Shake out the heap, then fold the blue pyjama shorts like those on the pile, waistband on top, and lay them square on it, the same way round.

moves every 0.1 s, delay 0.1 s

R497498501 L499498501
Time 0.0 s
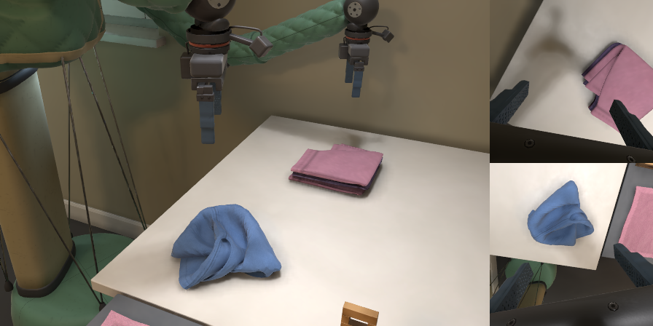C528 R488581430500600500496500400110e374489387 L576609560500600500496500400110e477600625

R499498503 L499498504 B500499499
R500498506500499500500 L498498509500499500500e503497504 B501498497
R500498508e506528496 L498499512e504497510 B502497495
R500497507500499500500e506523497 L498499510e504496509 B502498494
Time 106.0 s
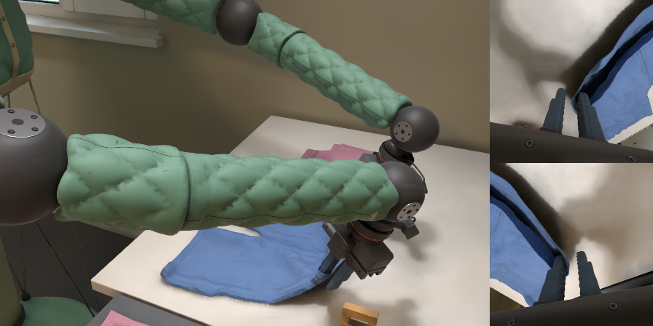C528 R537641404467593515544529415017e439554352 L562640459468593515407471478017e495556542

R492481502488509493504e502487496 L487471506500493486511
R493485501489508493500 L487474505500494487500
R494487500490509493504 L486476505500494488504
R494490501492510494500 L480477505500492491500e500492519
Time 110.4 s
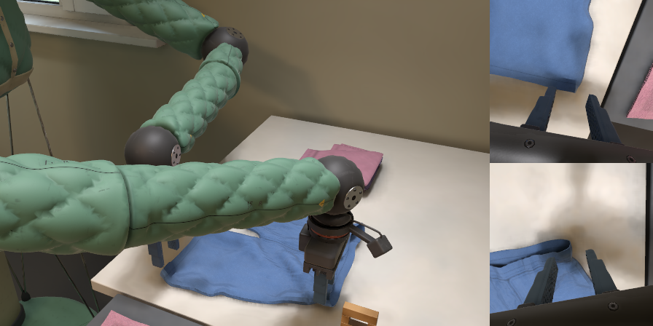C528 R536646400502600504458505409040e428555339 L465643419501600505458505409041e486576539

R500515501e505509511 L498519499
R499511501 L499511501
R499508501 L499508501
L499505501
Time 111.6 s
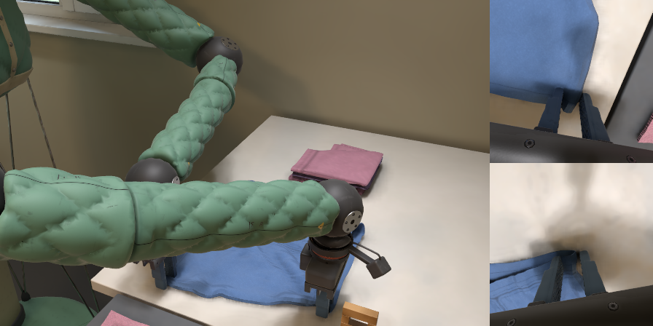C528 R537654400503600505459506409024e428559342 L465654418502600505458506409024e483581538

R500501504 L502500505
R500501504499500500493 L502500505500500500493
R501501505 L501500505
R501501505500500500495 L501500504500500500495
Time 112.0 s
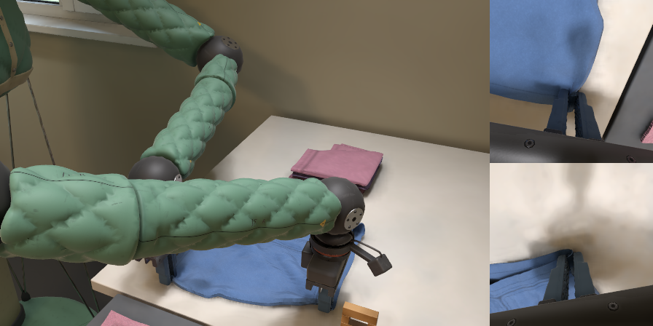C528 R537654402502600505459505409009e430559343 L465654419502600505458505409011e484581540

R501501505 L501500505500500500495
R500501505 L501500505
hold
L500500503
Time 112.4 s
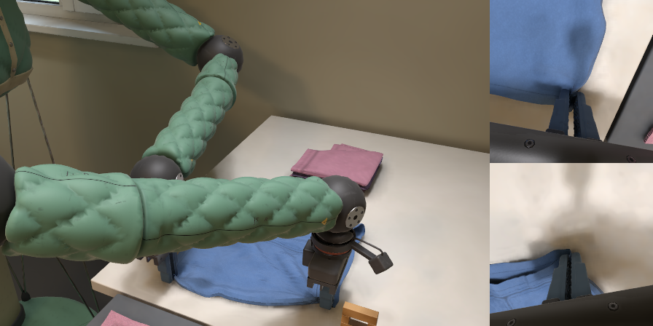C528 R538654403502600505459505409004e430559343 L466654420502600505458505409008e484581541

R499501502500500500490
hold
hold
R499496502 L500492502
R499491502 L500485503
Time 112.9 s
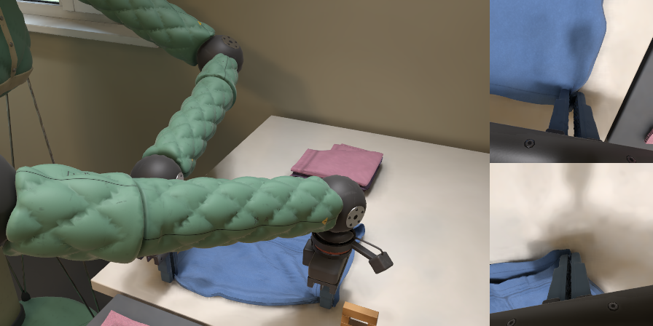C528 R538654403502600505459506409003e430559344 L466654420502600505458505409008e484581541

R500486503 L501478503e506490501
R500482503 L501475504e507488502
R501480504 L502472506e507487504
R501481506 L502472508e506489506
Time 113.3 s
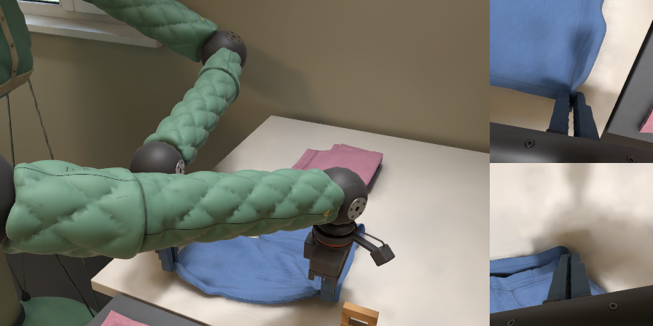C528 R538649404502600505459505409003e430556342 L467646422502600505458505409008e487576543

R502481508498500501500 L503471510499500501500e506489510
R503480508497500501500 L505470513498500502500e506488515
R504480510497500501500 L508470517498500502500
R504480513496500502500 L508470519498500502500
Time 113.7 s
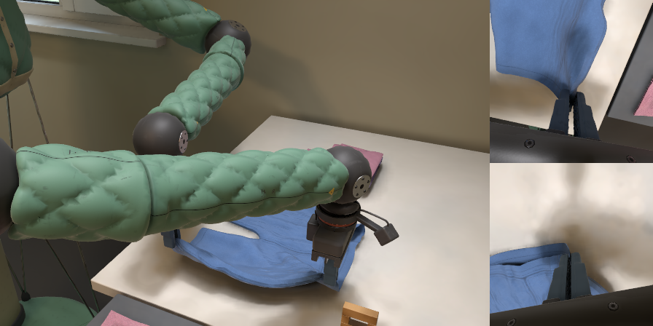C528 R539642406501600503459503409003e432554343 L468635425501600503458503409008e489572547

R505480515496500502500e519491519 L509472522498500502500
R506481515496500502500 L510473524498500502500
R507483517496500501500 L511475527498500502500
R508485518496500501500 L512477529498500502500
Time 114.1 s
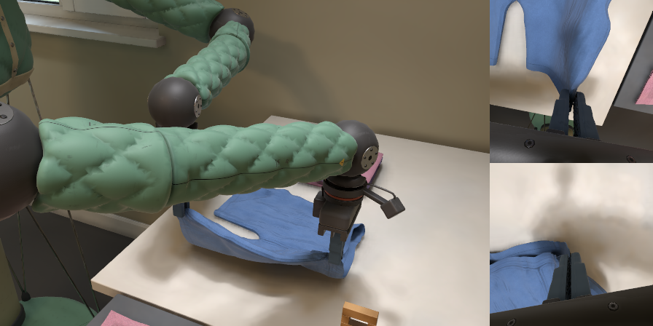C528 R542635411499600498459498409003e437549347 L472624433498600500458500409008e490566558

R508486519496500502500 L513480530497500502500
R507488520496500502500 L514483531497500502500
R508490521496500502500 L514486532498500503500e496489536
R509491520496500501500 L514488533498500503500
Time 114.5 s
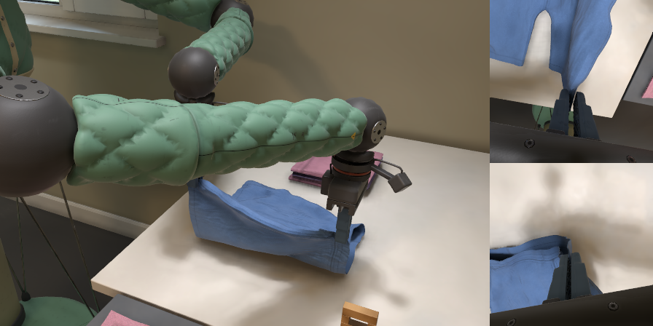C528 R545630419496600493459492409003e444546354 L478616446495600496458495409008e490562573

R509492522496500501500 L515490534498500502500
R509495521496500501500e520499534 L515494534498500502500
R509497522496500502500e519499536 L515496534498500502500
R509498521496500502500e518501537 L515499534498499502500
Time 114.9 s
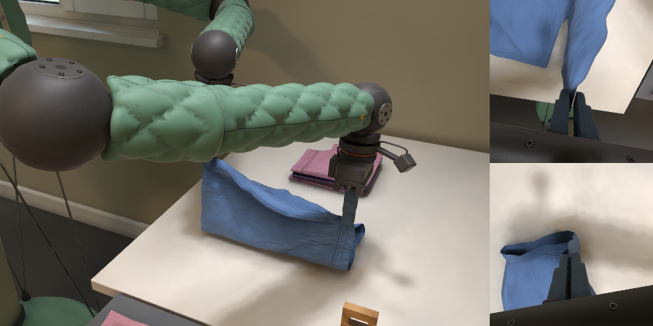C528 R550627428494599487459486410003e450545364 L485612460492599493459490409008e486558589

R508500521496500502500e516505538 L515502534498499502500
R508501520496500501500e515505538 L514505532498500502500
R508504519496500501500e515505540 L514508531498500502500
R508505519496500501500 L514511531498500502500
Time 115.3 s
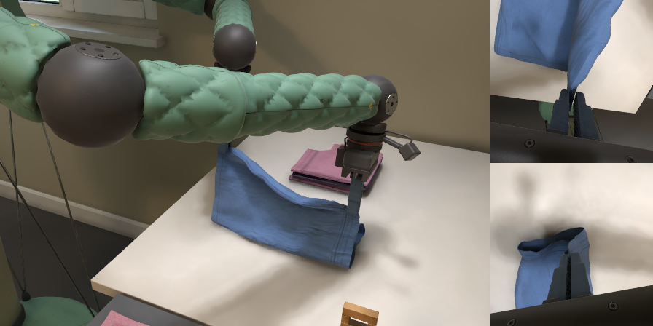C528 R554628437492598482459480411003e456544376 L491613474489599490460486410008e481556604

R508507519497500501500 L514513530498500502500
R507508518497500501500 L513515529498500502500
R506510515496500502500 L511518526498500502500
R506511515496500502500 L510521524498500502500
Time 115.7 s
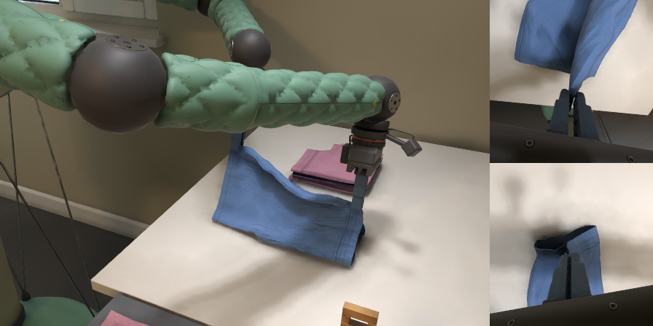C528 R558631445490597477460475412003e460546388 L498619487486598487460482410008e474555616

R505513514496500501500 L509522522498500502500e490503513
R504513512496500501500 L509521519498500502500
R503512509497500501500 L507521516498500501500
R503511507497500501500 L505521512498499501500
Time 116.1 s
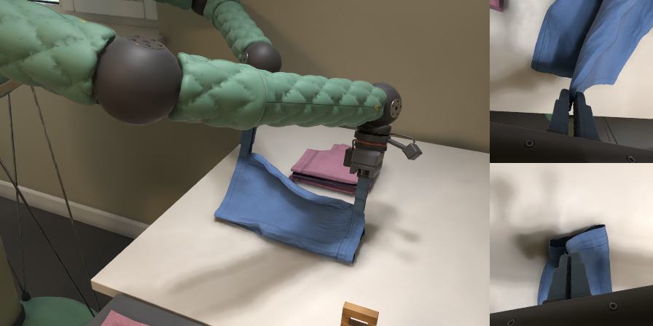C528 R560637451487595472460469414003e463549401 L502628496483597484461478411008e469556623

R501510505497500501500 L504519510498499501500
R500509504 L503516507
R499505502498500500500 L501509504499500501500
R499501500499500500500
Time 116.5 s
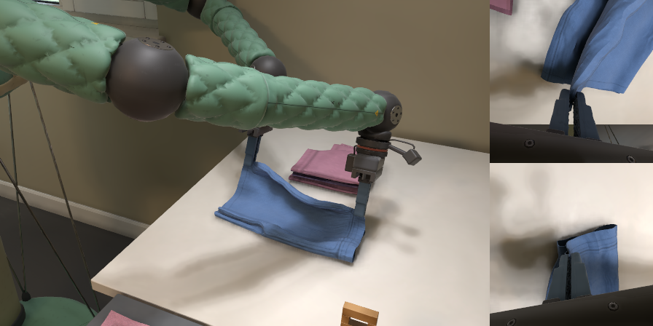C528 R562642454485594469461465415003e463552411 L504638501481596481462475411008e465559625

hold
hold
hold
hold
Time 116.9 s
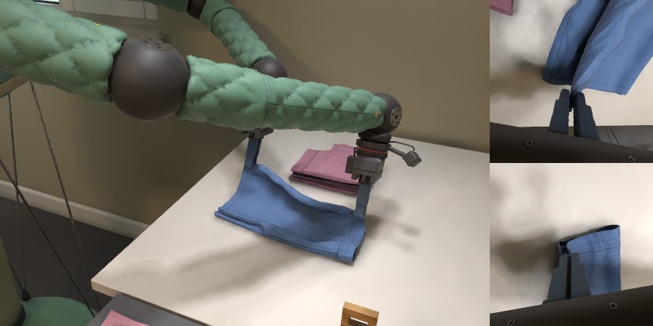C528 R562643454485594468461465415003e464552411 L504638501480596480462474411008e465559625

L499498499
L499498498
hold
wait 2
R498501499498500501500 L499503502499500500500
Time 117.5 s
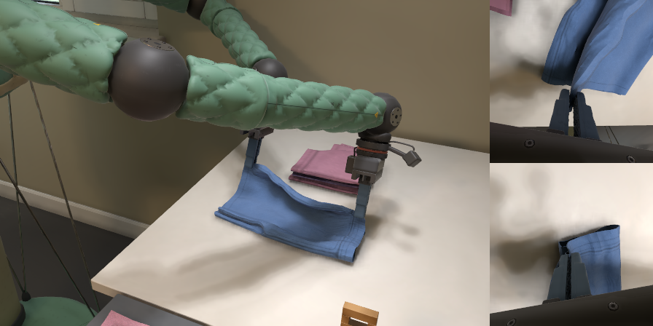C528 R562643454485594468461465415003e464552411 L505638501480596480462474411008e466559625

R498504499496500502500 L500507505498500501500
R498505499495500502500 L501510506497500502500
R498504498495500502500 L501510505496500502500
R497505498495500502500 L500511503496499502500
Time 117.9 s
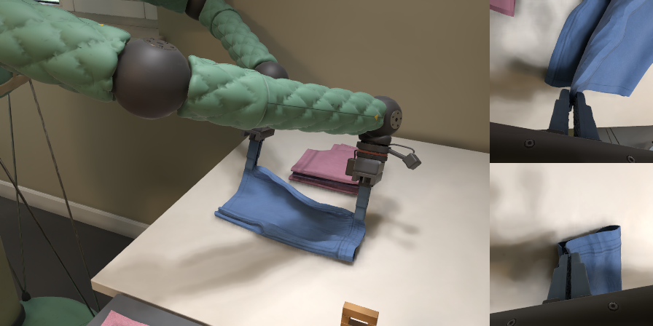C528 R562645454483592464462460417003e464553416 L505641503479595478463471412008e464560626

R496505497495500502500 L500511502497499501500
R496505498 L499512502498500501500
R497505498 L499512502
R497506498 L500511501e502505494
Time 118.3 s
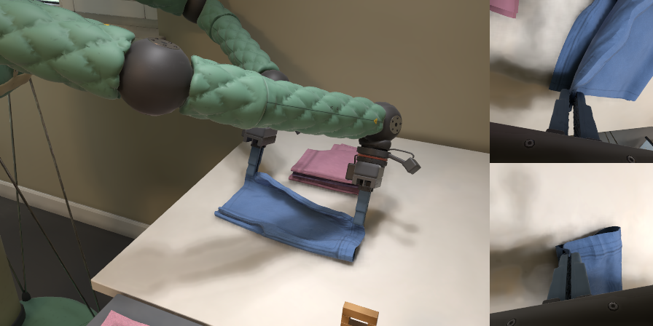C528 R562647453481589459463455419003e464555423 L505646504477594473464466413008e462562627

R496506498 L500511500e503505493
L499507500
R497500499
hold
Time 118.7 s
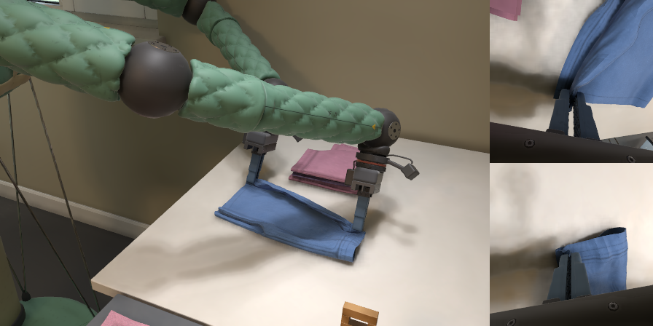C528 R562650453481589459463455419003e463556424 L506651504477593473464466413008e462563627

hold
hold
R498498499500500500510 L499498499500500500505
R498498500500500500521 L499498500500500500516
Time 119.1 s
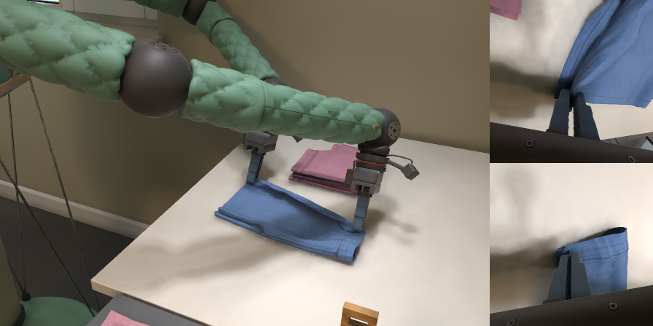C528 R562650453481589459463455419003e463556425 L506651505477593473464466413008e462563627

R498497501 L500498501
R498496502500500500504 L500498503500500500503
R498496504501500499500 L501497504501500499500
R499496505503500498500 L502497506502500499500
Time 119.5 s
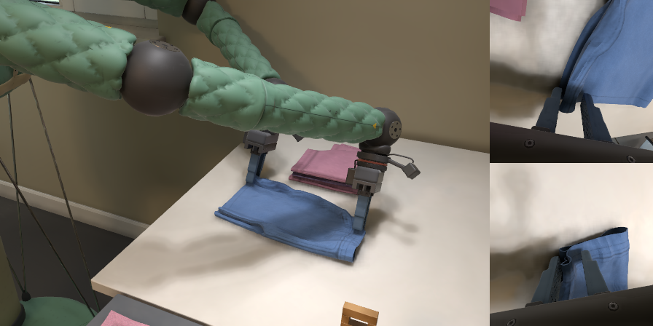C528 R562650454481589459463455419028e463556427 L506651505477593473464466413027e462563627

R501496506505500498500 L503496507503500498500
R502496509506500498500 L504496509504500498500
R502495511506500497500 L504495511505501498500
R503493511507500496500e501498514 L504494512505501498500
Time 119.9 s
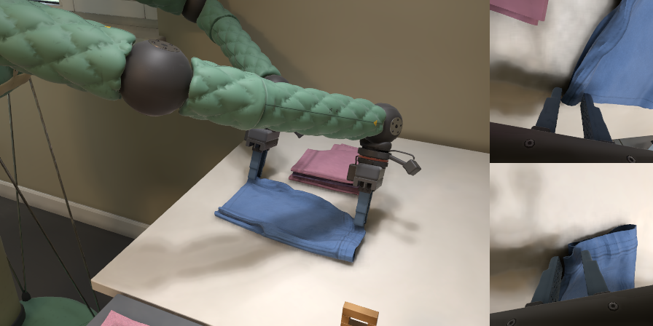C528 R564649458484593466461462416028e463556425 L508650510479595478463472412027e462561628

R503490510508500496500 L504490511506501497500
R503486510510500496500 L504487509507501497500
R501479506511500495500 L502478506508501497500
R500472502510500495500 L500473503507500497500
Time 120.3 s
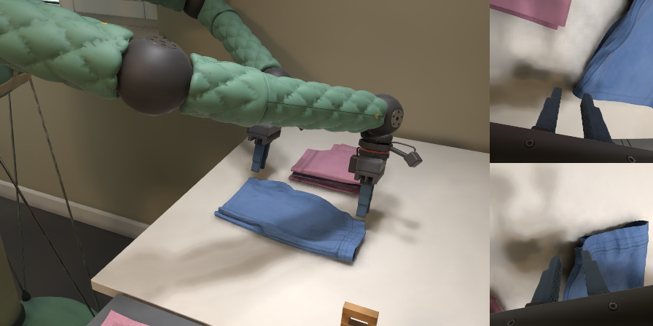C528 R566645462489596476460474412028e464553420 L510646513482597486461480410027e462559629

R499477499507500496500 L499478501505500497500
L499491500
R498498501501500500500
hold
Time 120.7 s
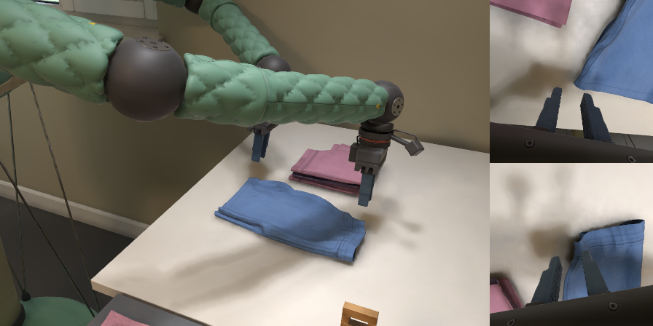C528 R566639462493599484459483410028e463551408 L510639514485599492460486409027e464555629

hold
hold
R498498497
R498498496 L498498498
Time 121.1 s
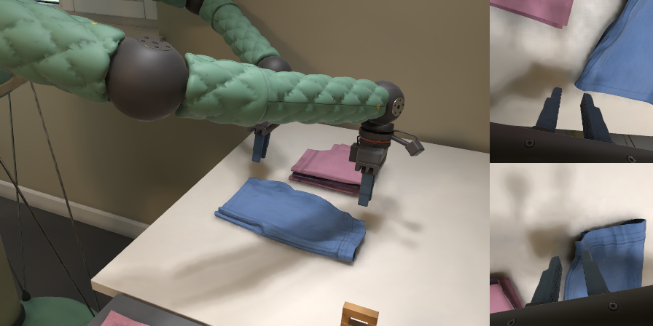C528 R566639463493598484459483410028e463551408 L510640514485598491460486409027e464556629

hold
hold
hold
hold
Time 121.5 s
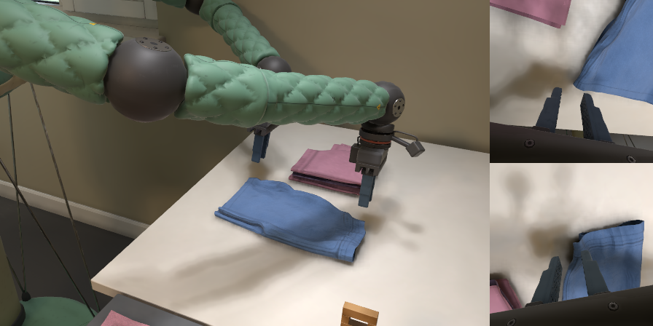C528 R566639462493598484459483410028e463551408 L510640514485598491460486409027e464556629

R494495492501493499500 L505491496499508498503
R490492484503486498503 L512484493499515496504e511494490
R489490479504483497500 L516481489499518494500
R490491481504483497500e494497474 L517483488499518494504
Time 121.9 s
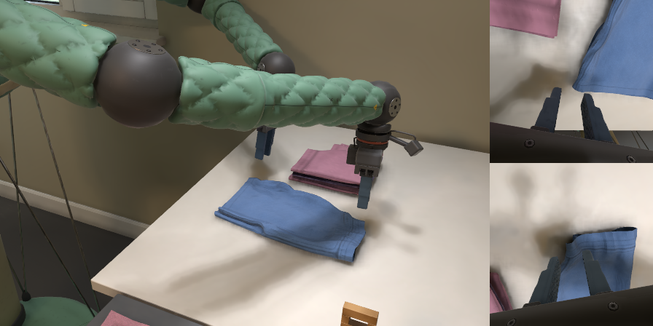C528 R564637457498599487473486405031e461550396 L515635511488599492445487417031e467553627

R490492484504483498500 L516486489499518495500
R491492485504482498504 L518486489498518494500
R492493485504483498500 L518488488498518494500
R492494484504483498500 L519489486499518494504
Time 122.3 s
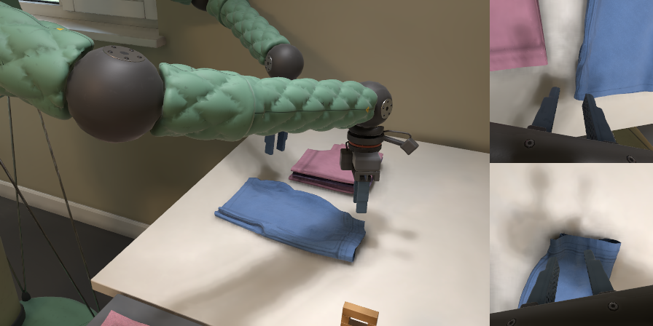C528 R561635451503600491495491401035e459548386 L521631507493599492427490432032e469552624

R492495485504483498500 L519490484499518494500
R493496485504483497503e494501485 L519491483499518494500
R493496487504483497500 L520493484499518494500
R493496487504483498500 L521494483498518494504e514499479
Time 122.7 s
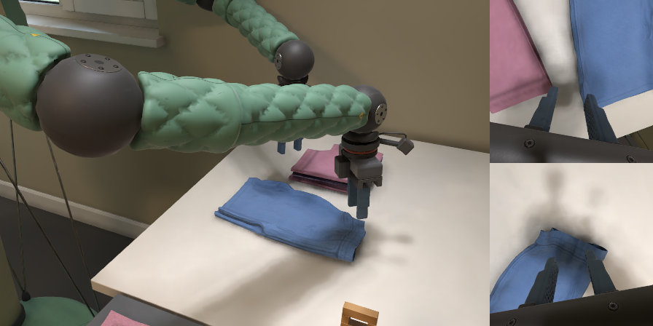C528 R558634445508600498519497402038e454547374 L529628501499600492411495454036e474551619

R493498489504482498500 L521497482498518496500
R494499489503482497505 L520498481497518497500
R494500489503482497500 L521500478497518498500
R495500489503482497500 L522500476496519499504
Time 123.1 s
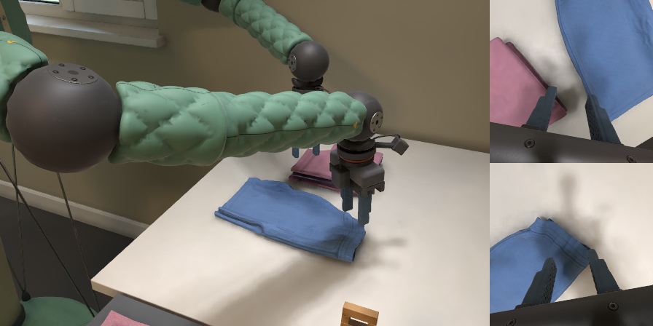C528 R556633441511599505543500410043e450548366 L539627494502599488402499479040e478550612

R496501489502482498500 L522501473496518500500
R496502490502481498504 L522502472497518500500
R496502491503481497500e497506498 L522503469497519499500
R496503490503482497500 L522504468496519499505
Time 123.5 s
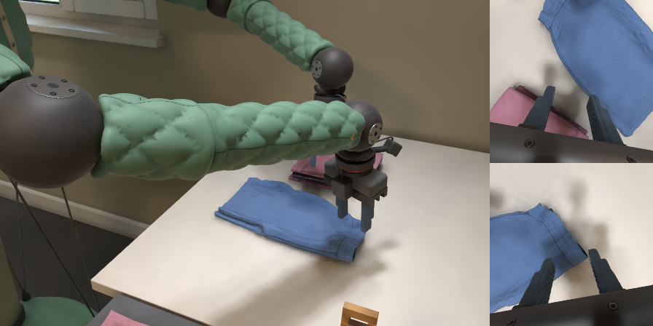C528 R555635437512599512566501425047e447549360 L548628483498599483400498505044e484552601

R497503492502482497500 L521505468496518500500
R497504494502482498500 L519507468496518500500e515508452
R498505495504485500500 L518511465497516502500
R499507496506488502503 L516515464499512505500
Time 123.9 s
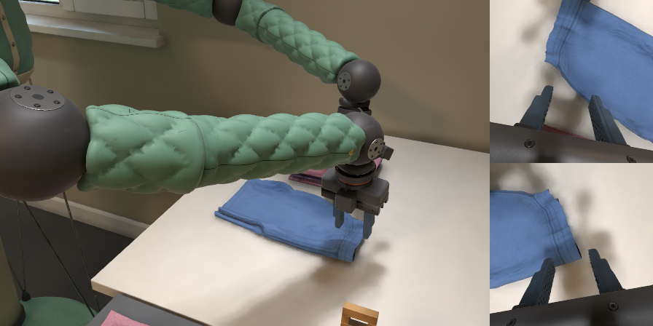C528 R554637434511598518583501444047e444550357 L558632469492597479405499532049e489555586

R498509498506491504500 L513519463500510507500
R498509499505493505500 L510521465501508507500
R498505499503496503500 L505514478500505504500
L500504492
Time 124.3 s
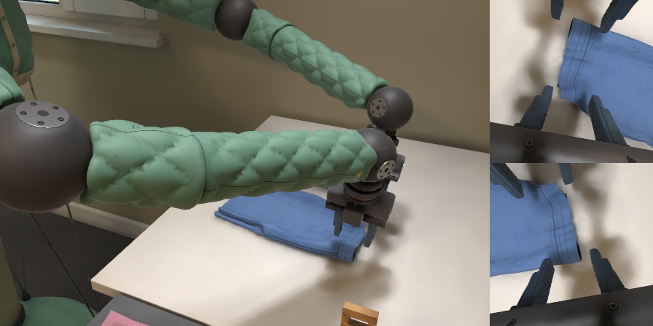C528 R554641433503596527589510455050e443555359 L563640455479596481411489544049e493559563

R498497501
R498496502500500500500
R499498500
hold
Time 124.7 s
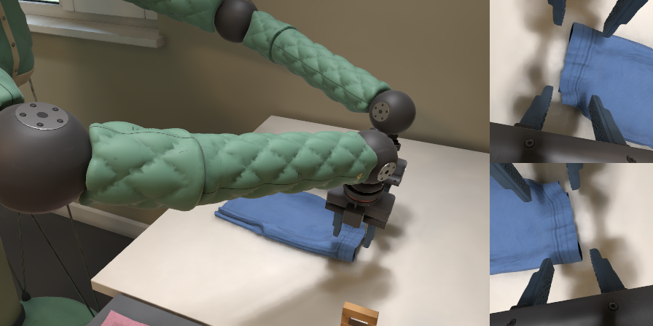C528 R554641433502596527589510455050e443555359 L563640454479596480411490545049e493560560

hold
hold
hold
hold
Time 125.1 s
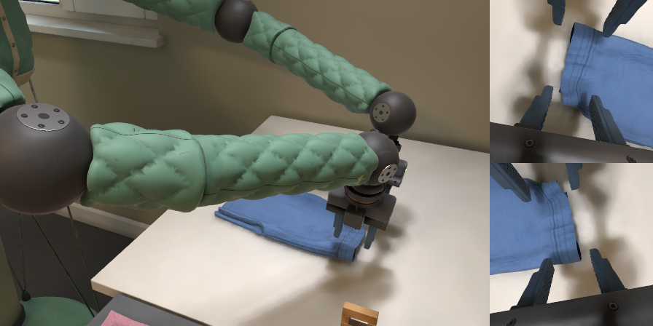C528 R554641433502596528589511455050e443556359 L563641454479596480411490545049e493560560

hold
R499498501 L499498501
R499498502 L500498502
hold
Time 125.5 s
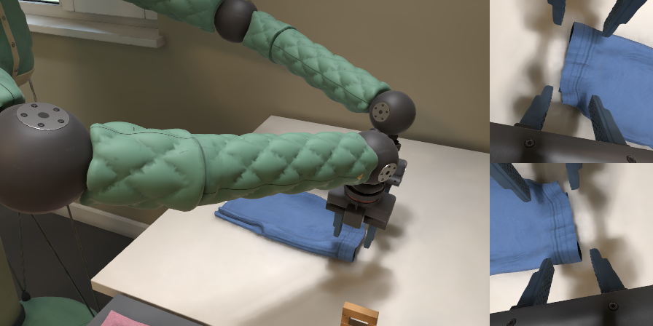C528 R554641433502596528589511455050e443555359 L563641455479596480411490545049e493560560

R499498501
hold
hold
R500508499 L498508496
R501517499e506511518 L499516492
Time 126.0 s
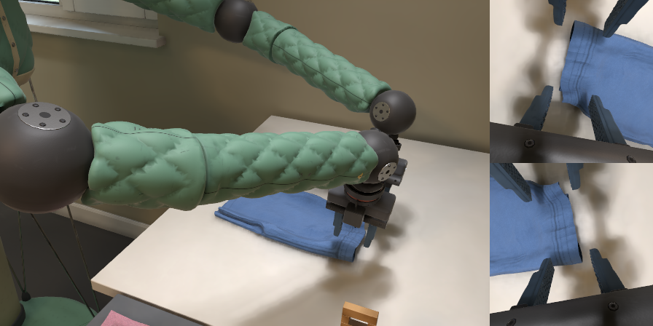C528 R554642433502596527589511455050e444556360 L563642454479596480411490545049e493560559

R500521500 L498521492
R501516500 L499517495
R499514501 L498514498
R499510501 L498510499
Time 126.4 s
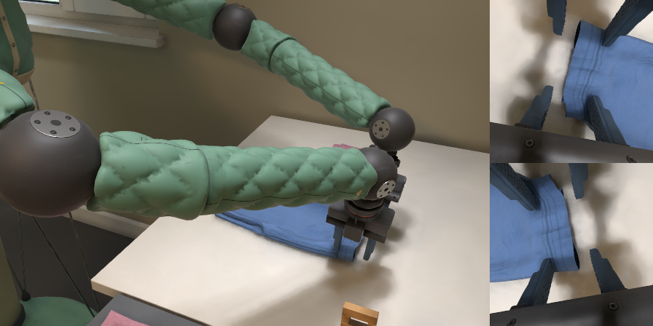C528 R555650433502596528589511455050e444559363 L563649452479596480411490545049e492564555

R498507501 L498507500
R499505501 L498505500e501503481
R499503501 L499502499
hold
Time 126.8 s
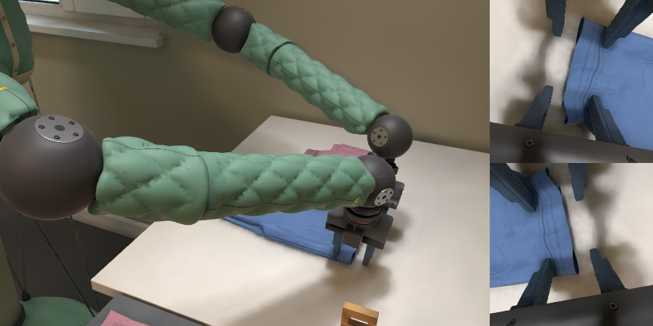C528 R555653434502596528589511455050e444561364 L563653452479596480411490545049e491565554

R499499499
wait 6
R497500500500500500492 L497500500500500500492
R496500501500500500483 L496500501500500500484
R495501502 L495500501
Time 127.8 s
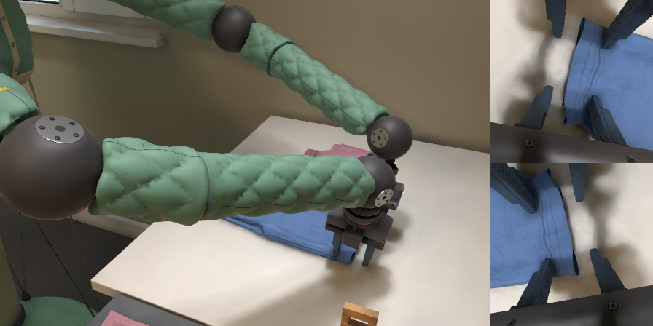C528 R555653434502596528589511455047e444561364 L563653452479596480411490545048e491565554

R495500502499500500490 L495500502501500500488
R495501502 L496500502
R496501501500500499490 L496500502500500500491
R496501502 L496500502
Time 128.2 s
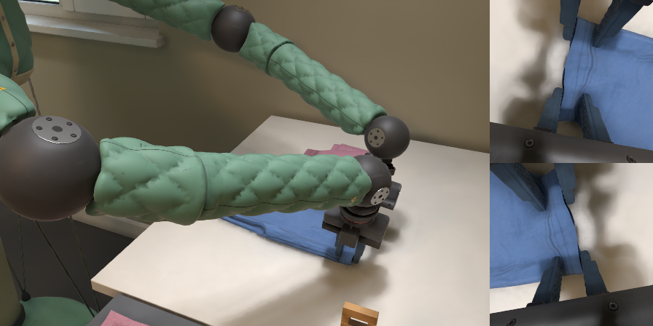C528 R553653435502596527589511455016e444561363 L561653452479596481411489545017e491565555

R495501501500500500494 L495501502500500500493
R495501502 L495501502
R495502501500500500494 L495501502500500500494
R495501502500500500494 L496501502500500500494
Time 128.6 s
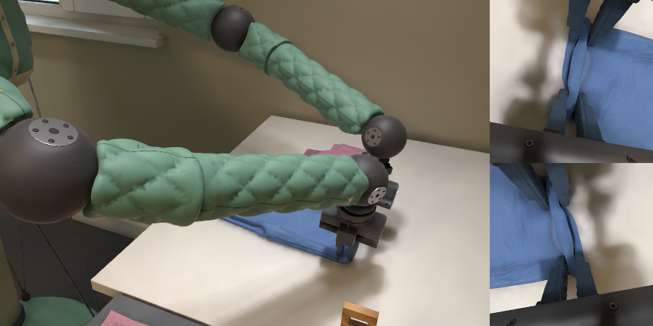C528 R552653435502596528589511455004e443562363 L560653453479596481411489545011e491565557

R495502501 L496501502500500500494
L496501502500500500494
L497501502500500500495
L498501501
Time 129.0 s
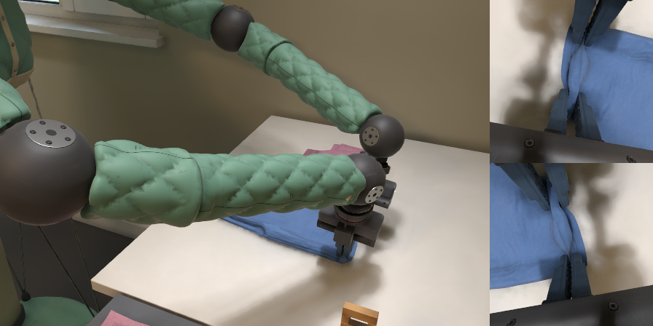C528 R551653436502596528589511455004e443562362 L559653453479596480411489545011e491566558

hold
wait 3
R498497500 L498496501
R497492500 L498491501501500500500
R497486500500500501500e505496505 L498485501501500501500
